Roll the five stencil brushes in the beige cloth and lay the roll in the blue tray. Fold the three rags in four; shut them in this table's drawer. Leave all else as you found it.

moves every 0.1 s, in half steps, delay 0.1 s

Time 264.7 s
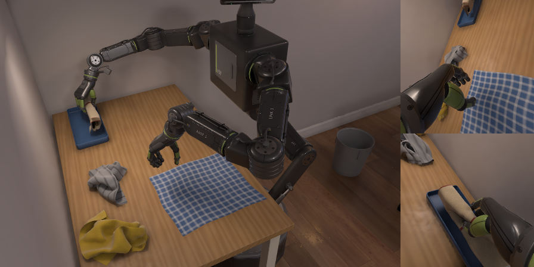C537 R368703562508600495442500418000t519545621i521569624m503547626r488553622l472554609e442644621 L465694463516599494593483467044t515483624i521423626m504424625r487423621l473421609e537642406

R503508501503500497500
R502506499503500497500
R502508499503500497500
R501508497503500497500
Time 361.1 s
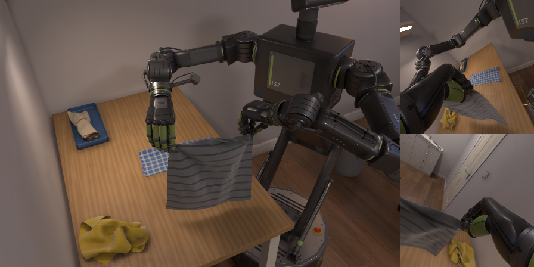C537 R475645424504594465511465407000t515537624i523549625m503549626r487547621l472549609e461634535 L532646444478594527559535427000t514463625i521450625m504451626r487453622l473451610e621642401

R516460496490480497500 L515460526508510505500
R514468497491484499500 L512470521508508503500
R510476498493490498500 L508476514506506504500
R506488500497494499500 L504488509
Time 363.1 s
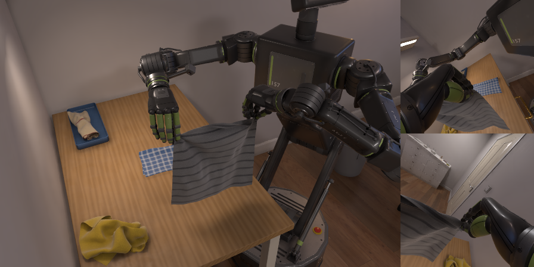C537 R478637422511591459524458412000t515537624i523549625m503549626r487547621l472549609e462633532 L535637450476591535552542426000t514463625i521450625m504451626r487453622l473451610e620642401

hold
hold
hold
hold
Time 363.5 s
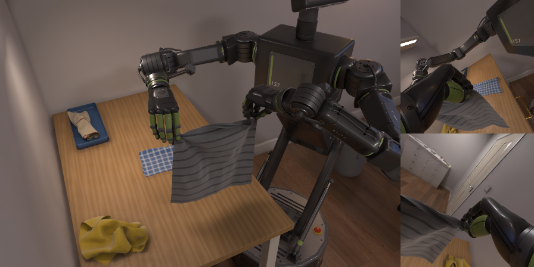C537 R478637422511591459524458412000t515537624i523549625m503549626r487547621l472549609e462633532 L535637450476591535552542426000t514463625i521450625m504451626r487453622l473451610e620642401

hold
hold
hold
hold
hold
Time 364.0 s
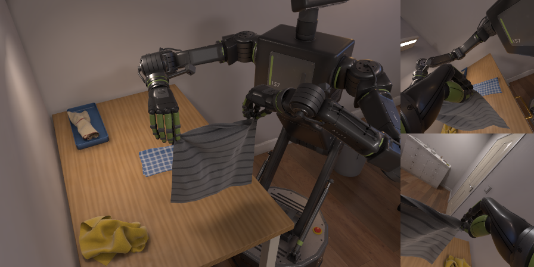C537 R478637422511591459524458412000t515537624i523549625m503549626r487547621l472549609e462633532 L535637450476591535552542426000t514463625i521450625m504451626r487453622l473451610e620642401

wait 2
R503500501 L503500501
R504510499 L506510500497502499500
R502522495504498500500 L509522501495502498500
R502532493507496502500 L511532500494502496500
R503536490508496503500 L511536500493504494500e511504500
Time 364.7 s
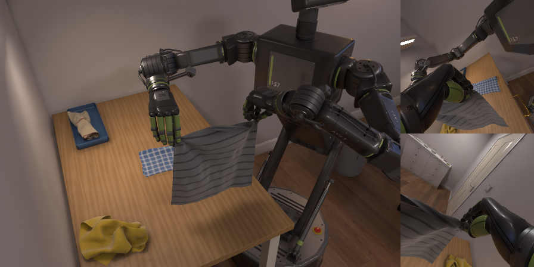C537 R478639422511591461524459412000t515537624i523550625m503548626r487547621l472549609e462634531 L535640450477591533551541424000t514463625i521450625m504451626r487453622l473451610e620642401

R502540493508496503500 L511540500493504494500
R501538497508498503500 L507538502492502497500
R499536503508500503500 L503538507492500497500t502487496i499508497m500505497
R497534508508500503500 L500534511493500494500t502485495i499509497m500506497
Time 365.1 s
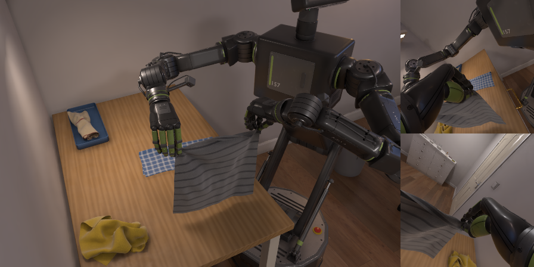C537 R479649420510594467527466410000t515537624i523550625m503548626r487547621l472549609e463637529 L537650449481594528551534421000t514463625i521450625m504451627r487453622l473451610e622644401

R494534513507500502500 L496534517493500494500t502483495
R491534516507500502500 L493534520494500496500t503481494i498510496m501507497
R491530521507500502500 L492530523494500496500t503480493i498511496
R490528523505500502500 L492528524494500496500t503479492m501508496
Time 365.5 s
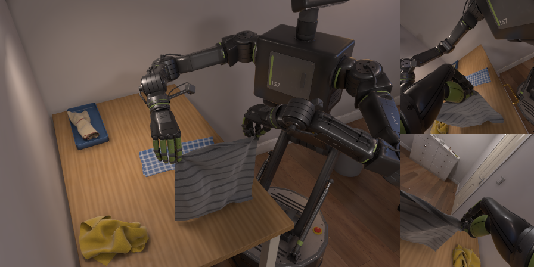C537 R477657423509596472528471408000t515537624i523550625m503548626r487547621l472549609e463639531 L536657452484596524552529420000t514462625i521451625m504451627r487453622l473451610e620646402

R490526523505500502500 L491526525495500498500
R490524523505500502500 L491526527497500497500
R489524526e496504523 L489524528497500497500
R488524528503500501500e495500526 L488524530
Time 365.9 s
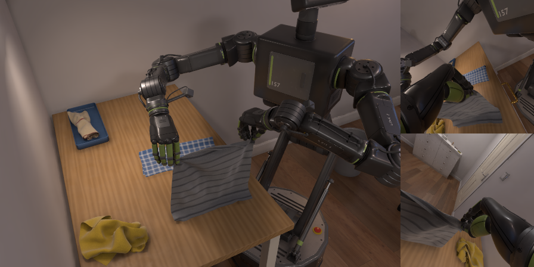C537 R475663428507597476528475407000t515537624i523550625m503548626r487547621l472549609e462641535 L534664457487597521553525419000t514463625i521452625m504451627r487453622l473451610e616648402

R486522529504500500500e497504520 L488522530497498499500
R486520531505500502500 L489524532495498498500
R488522530 L488522530
R488522528504500500500 L488522530497500499500
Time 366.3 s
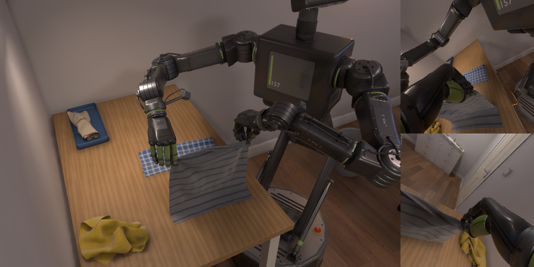C537 R472668434506597479529478407000t515537624i523550625m503548626r487547621l472549609e461642541 L531669463488598518553521418000t514463625i521452625m504451627r487453622l473451610e611650403

R489522526505500502500 L490524530497500497500
R489522526505500502500 L490524530495500498500
R489524528505500502500 L490522530495500498500
R489522528507502502500 L488522530495500498500e471502507
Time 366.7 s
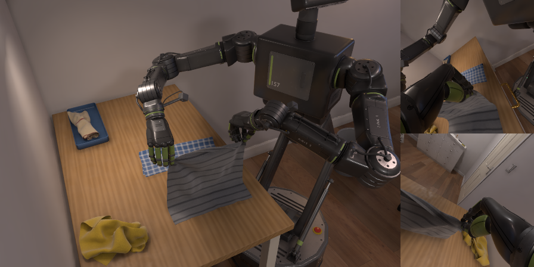C537 R469674440505598482529481406000t515537624i523550625m503548626r487547621l472549609e461643545 L528675469490598515553518417000t514462625i521452625m504451627r487453622l473451610e606651405

R491522525507500502500 L488524528497500497500e472500506
R489524526505500502500 L490524530497500497500e471502509
R489524526505500502500 L489522528495498498500e472506511
R491522527505500502500 L489522528495498498500
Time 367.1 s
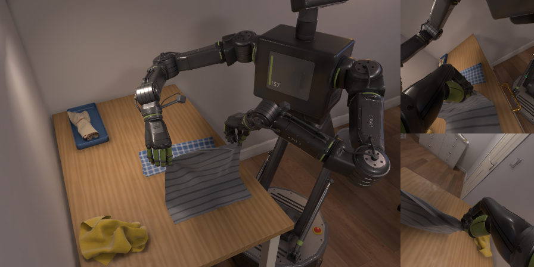C537 R467679445504599486529486405000t515537624i523550625m503548626r487547621l472549609e461644549 L526680475493599512554514417000t514462625i521452625m504451627r487453622l473451610e600652407

R491522527505500502500 L490522530497500497500
R491522525505500502500 L490524530497500497500
R489524528505500502500 L488526530495500498500
R488526530504500500500 L487528533495498498500
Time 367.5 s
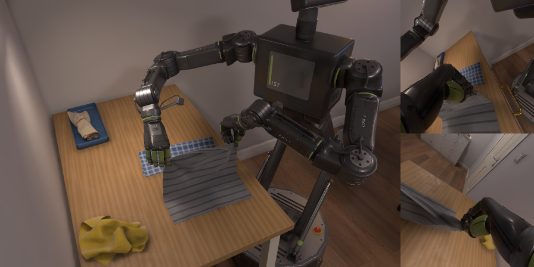C537 R464684450503599490529489405000t515537624i523550625m503549626r487547621l472549609e462644552 L523685480495599509554510416000t514462625i521452625m504451627r487453622l473451610e595653409

R488528530504500500500 L487528533495498498500
R488526528505500502500 L488526530
R492520524505500502500 L491522525497500499500
R496514517 L495514519497500499500
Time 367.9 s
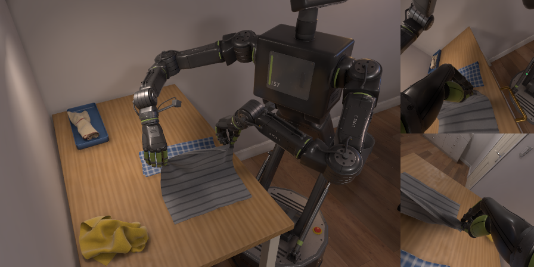C537 R461691457502600493529493405000t515537624i523550625m503549626r487547621l472549609e462646557 L520691486497600505554506416000t514462625i521452625m504451627r487453622l473451610e589656413

R499506509 L498506511
L501502504t503481493i499509496m500507496
Lt502487495i499507497m500505497
Lt502488497i499506498
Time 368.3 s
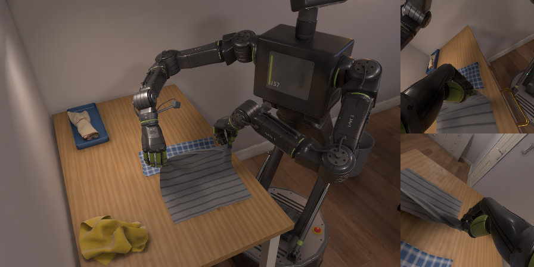C537 R460693459501600494529494404000t515537624i523550625m503549626r487547621l472549609e462646559 L519694489497600504554505416000t514463625i522452625m504451627r487453622l473451610e586657415

hold
hold
hold
Lt502489496
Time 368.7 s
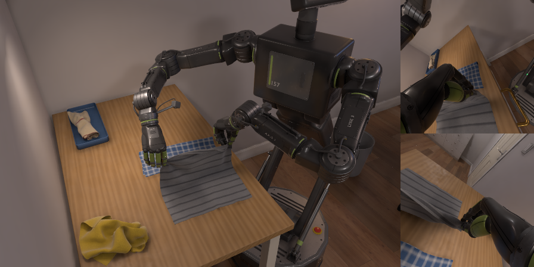C537 R460693459501600494529494404000t515537624i523550625m503549626r487547621l472549609e462646559 L519694489497600504554505416000t514462625i522451625m503451627r487453622l473451610e586657415

L504496500
hold
L504498499
Lm501505498
hold
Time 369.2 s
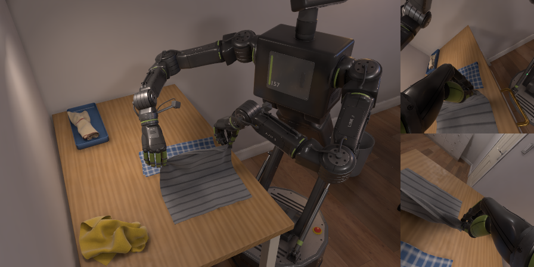C537 R460693459501600494529494404000t515537624i523550625m503549626r487547621l472549609e462646559 L519693489497600504554505416000t514463625i522451625m504451627r487453622l473451610e587657414

hold
hold
R504502494504500500500 L505500492
R504508488507500502500 L508504482501502502500
R505512481508500503500 L511506472503504501500
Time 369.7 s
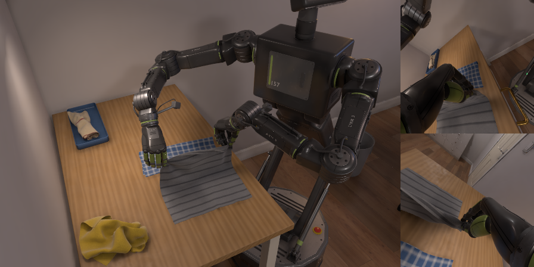C537 R460693459502600496529496404000t515537624i523550625m503549626r487547621l472549609e462646558 L519694488497600504554505416000t514463625i522451625m504451627r487453622l473451610e587657414

R506512478508500503500 L511508468503504501500
R508514476510500503500 L512508465502504499500
R506514476510498503500 L511508468502504499500
R508512476508498503500 L512510470
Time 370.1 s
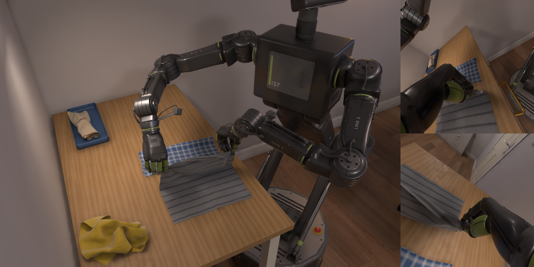C537 R461697453499600503529503405000t515537624i523550625m503549626r487547621l472549609e462647549 L521696480497600506551507414000t514463625i522451625m504451627r487453622l473451610e594658411

R509510475508498505500 L512510470500502500500
R511510472510498505500e502494456 L512508472500504500500
R511510472510498503500 L512510472
R511508472510498503500 L512510472500502500500
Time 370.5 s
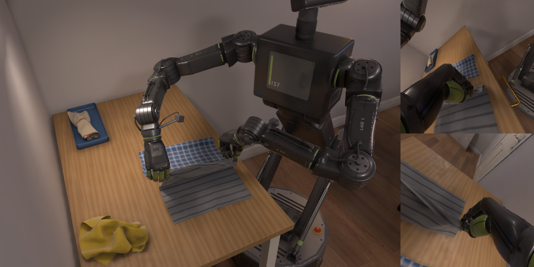C537 R463700449497599510531510405000t515537624i523550625m503549626r487547621l472549609e463647542 L523698474497600506550507414000t514463625i522451625m504451627r487453622l473451610e598658410

R511510474510498505500 L512512472498502501500
R511510474508498505500 L512512476
R510512477508496503500 L512514476500502500500
R509514479508496503500 L510516477500504500500
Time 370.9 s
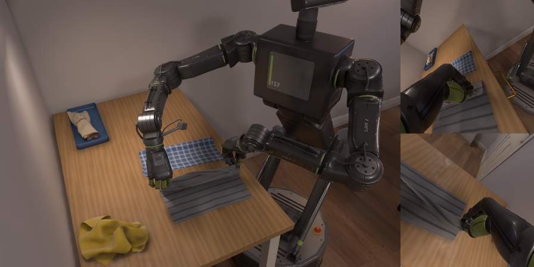C537 R465703443494598517532518407000t515537624i523550625m503549626r487547621l472549609e464647531 L525702468497600506549507413000t514463625i522451625m504451627r487453622l473451610e603659409

R508514482508496503500 L510518477
R508516482508496503500 L509520479497504499500
R509516484507498502500 L510522481
R509518484505498502500 L510522481497502499500
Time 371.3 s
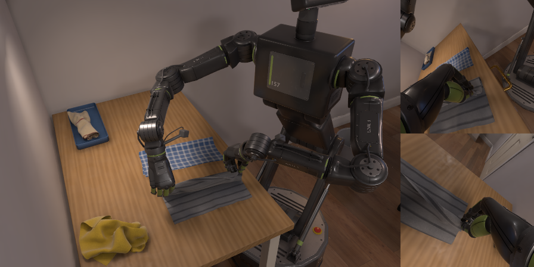C537 R466706439492597522534524409000t515537624i523550625m503549626r487547621l472549609e466648525 L527706463497600505546506411000t514463625i522451625m504451627r487453622l473451610e605660409

R507518484506498504500 L508524482497502497500
R507520484508498505500 L508524482495502498500
R507520484510500505500 L508524482495500498500
R506520489510500505500 L509524484495500498500e506498498
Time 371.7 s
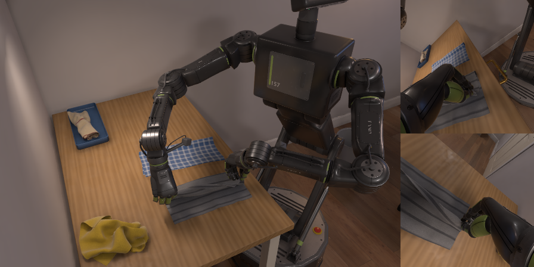C537 R467711436489595528535530411000t515537624i523550625m503549626r487547621l472549609e469649518 L528711459499600502545503411000t514463625i522451625m504451627r487453622l473451610e607661409

R505520492508500503500 L508524488
R504520494 L505526496
R503520497 L501528504t502486496i499507497m500505497
R502512499 L500516506t502485495i498508497m500506497
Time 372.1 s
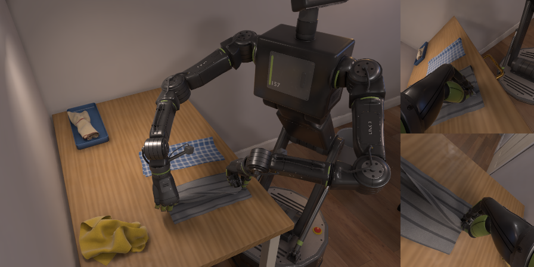C537 R468716434488594532534534412000t515537624i523550625m503549626r487547621l472549609e473651512 L529718457500600501545501411000t514463625i522451625m504451627r487453622l473451610e608663409

Lt503483495i498509497
Lt502485495i498508497
Lt502488497i500506498m501505498
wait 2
Rt501516495i497490496m501496498r500502501l500501500 L500500500t502491497i499504499m501502498r500498500l499498500
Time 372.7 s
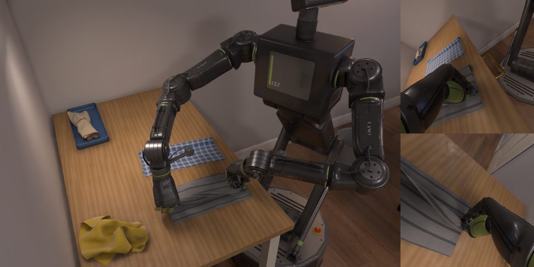C537 R468717434488594532534534412000t515537624i523550625m503549626r487547621l472549609e473651512 L529719457500600501545501411000t514462625i522451625m503451627r487453622l473451610e608663410

Rt500507497i498499499m501503499r500508501l499505500 L500502500t502500498i499492501m501493499r500489501l498491501
R502498499502500499500t500497499i499509500m501510499r500514501l500514500 L503504501t501510499i500487500m501485499r499481500l498483501
R503498497t500493500i499513500r499517501l500515501 L504504499t502513499i500482501m500482499r499481500l499480500
R506498493t500491501i499514500m500513500r500510500l501511500 L505502496t501513500i500483499m500484499r501487500l501486499
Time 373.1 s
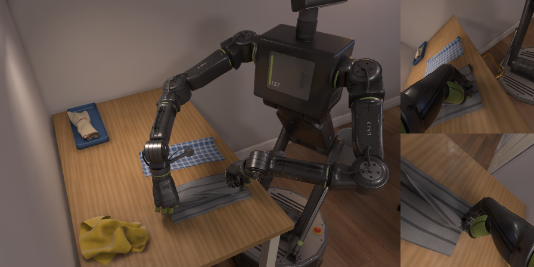C537 R468717433488594533534535413002t515537623i522554625m504554625r487556622l472557609e473651512 L529719457500600501545501411008t515466624i521444627m504442626r487440622l471439611e608663410

R507498491t500494501i499508500m500508501l501506500 L504498494t500507500i499489499m500492500r501493500
R508496488i500502500m500505501 L505496496l501497499
R510496487t501500500l500501500 L505498496i500499500
R509498486t500501500 L502498495
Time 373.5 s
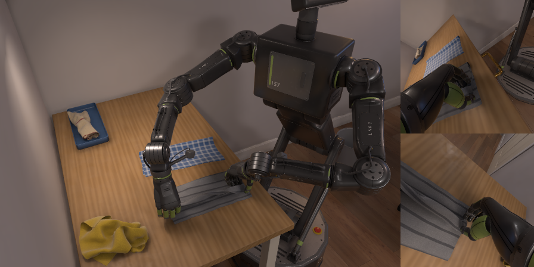C537 R469717431488594533534535413019t515530624i521564626m504564626r487563622l473566609e475651509 L530720455500600501545501411030t515476624i521430625m504430625r487430622l472428609e609663410

R512498480 L502498495
R511498479 L504496494
R514496480 L505496496
R513496478 L505492496
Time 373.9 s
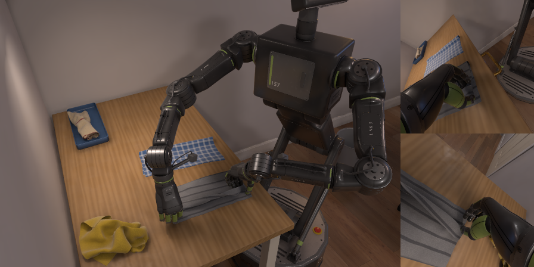C537 R471717426488594533534535413018t515531624i521564626m504564626r487563622l472566609e479651504 L530719454500600501545501411031t515476624i521430626m504430625r487430622l472428609e610663409

R513494478 L505488496
R512492480 L504482494
R511486483 L503476497
R507480491 L502472499
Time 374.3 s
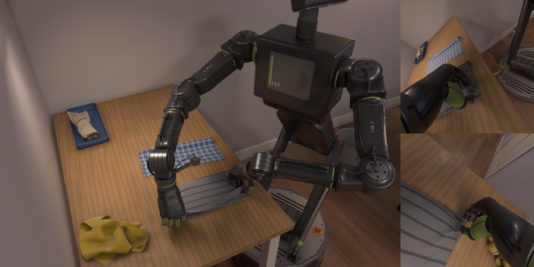C537 R473716422488594533534535413018t515531624i521564626m504564626r487563622l472566609e482650500 L531717453500600501545501411031t515476624i521431626m504430625r487430622l472428609e611662409

R503476497 L503472501
R502476499 L503474501
R503476501 L501478502
R501484504 L500488500
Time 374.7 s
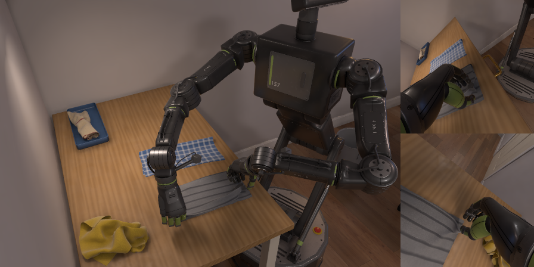C537 R474712420488594533534535413018t515531624i521564626m504564626r487563622l472566609e482648498 L531711452500600501545501411031t515476624i521431626m504430625r487430622l472428609e611660407

hold
L501498502
R501498502
hold
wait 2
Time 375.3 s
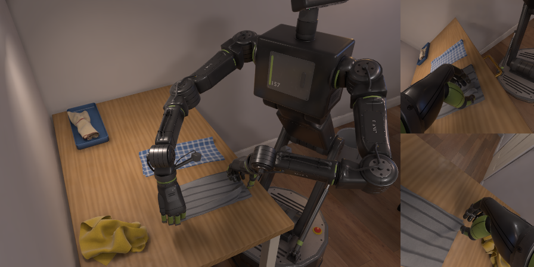C537 R474711420488594533534535413018t515531624i521564626m504564626r487563622l472566609e482647499 L531711452500600501545501411031t515476624i521431626m504430625r487430622l472428609e611659407

hold
R500498504 L499500503
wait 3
L498502507500502500500
L494508513500506500500
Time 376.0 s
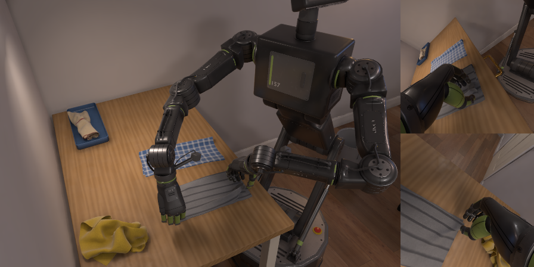C537 R474711421488594533534535413018t515531624i521564626m504564626r487563622l472566609e481647499 L531711453500600501545501411031t515476624i521431626m504430625r487430622l472428609e610660407

L492516518500508500500
L490518519498510501500
L491520516498510501500
L494520513500506500500
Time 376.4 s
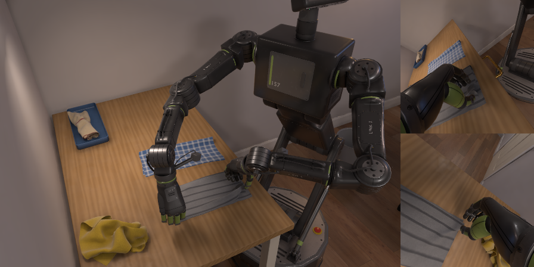C537 R474711421488594533534535413018t515531624i521564626m504564626r487563622l472566609e481647499 L529714456500600500540501408031t515476624i521431626m504430625r487430622l472428609e607661409

L498522511500504500500
L499522509500504500500
L500512504
L501502502
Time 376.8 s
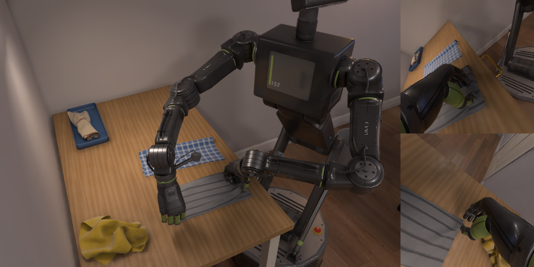C537 R474711421488594533534535413018t515531624i521564626m504564626r487563622l472566609e481647499 L528720458500600500536500407031t515476624i521431626m504430625r487430622l472428609e605664411

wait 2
L501500502
L501504502
L501506502
L500506500
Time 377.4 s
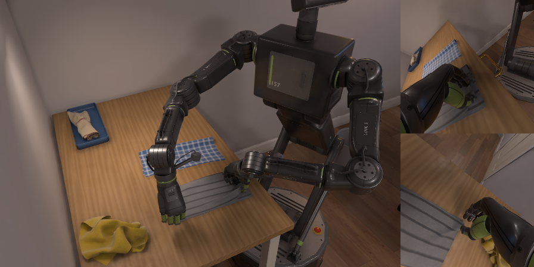C537 R473711421488594533534535413018t515531624i521564626m504564626r487563622l472566609e481647499 L528720458500600500536500407031t515476624i521431626m504430625r487430622l472428609e605665411

L501506502
L503504501
L503506501t500499500
L503504501
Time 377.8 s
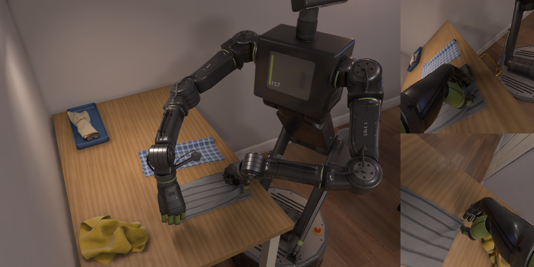C537 R474711421488594533534535413018t515531624i521564626m504564626r487563622l472566609e481647499 L528721458500600501536501407030t515476624i521431625m504431625r487430622l472428609e605665411

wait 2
Lt500511500i499488500m500488500r500489500l500489500
Lt500513500i499485500m500485500
L503502501t500515500i499484499m500485499
Lt501512500i500488499m500490499
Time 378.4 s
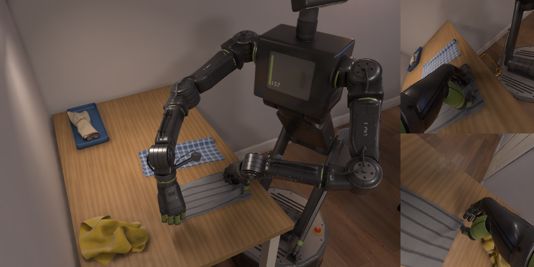C537 R474711421488594533534535413018t515531624i521564626m504564626r487563622l472566609e481647499 L528721458500600501536501407043t515481624i521424625m504423625r487422622l472420609e605665411

hold
Lm500501501
Lt500494500i500502501m500501501r500501500l500501500
L506502498t501485499i500508501m500503501
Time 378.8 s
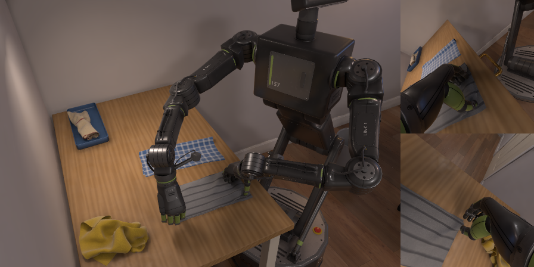C537 R473711421488594533534535413018t515531624i521564626m504564626r487563622l472566609e481647499 L528721458500600500536500407062t515491624i520413624m504414625r487419622l472417609e605665411

L509502496t501478498i500511501m500505500
L509502496t501481497i500510499
L509502496i500508499m500505499r500503500l501503500
L509502494t500497500m500505500r500506500l501506500
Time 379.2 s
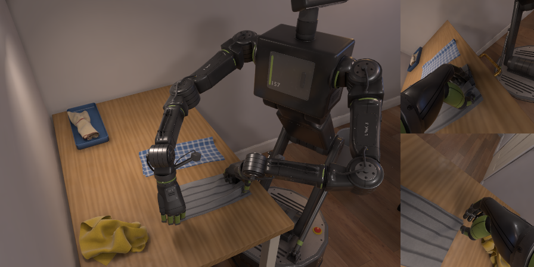C537 R474711421488594533534535413018t515531624i521564626m504564626r487563622l472566609e481647499 L529721457500600501536501407034t516470622i520423625m504419625r487420622l472418609e606665411

L509502494t500502501
L509502496t499504502i501501501r500504500l500504500
L507502497t499504501r500503500l500503500
Lt500504501r500503500l500503500
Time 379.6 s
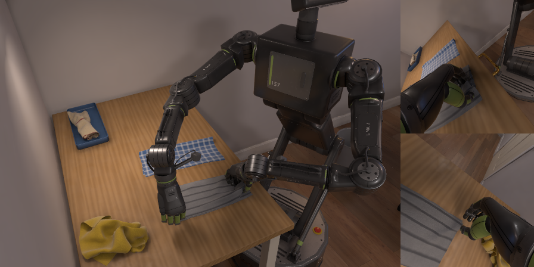C537 R474711421488594533534535413018t515531624i521564626m504564626r487563622l472566609e481647499 L530721456500600501536501407031t516470623i520426625m504422625r487426622l473424609e607665411

L504502500t500503501m500501500
Lr500502500
Ll500501500
Lt500502500
Lm500501500
L504502500503500501500
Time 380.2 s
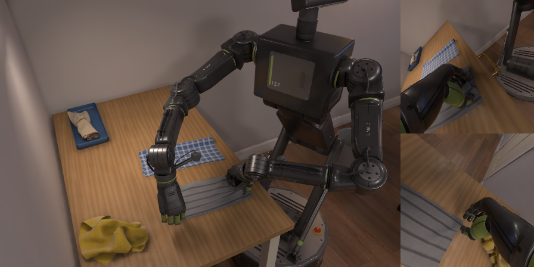C537 R473711421488594533534535413018t515531624i521564626m504564626r487563622l472566609e481647499 L530721456500600501536501407034t515474624i521425625m504423625r487429622l473427609e607665411

L504500499508500503500t500503500i500501500m500502500r500499500l500499500
L505500496513500506500t500504501i500501500m500503500r500498500l500498500
L505498496517500506500t500505501r500497500l500497500
L505500496515500505500t500506501i500501500l500498500
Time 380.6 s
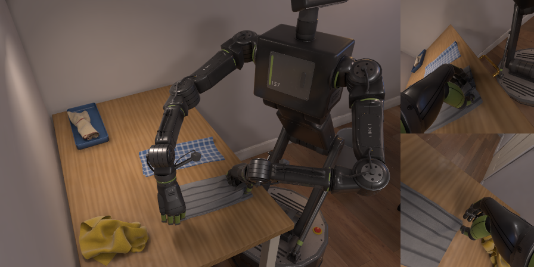C537 R474711421488594533534535413018t515531624i521564626m504564626r487563622l472566609e481647499 L530721456496599510536510407033t515475624i521426625m504426625r487428622l473426609e610667411

L507504495
L508504493t501507501
L510504492
L512504491t501508501
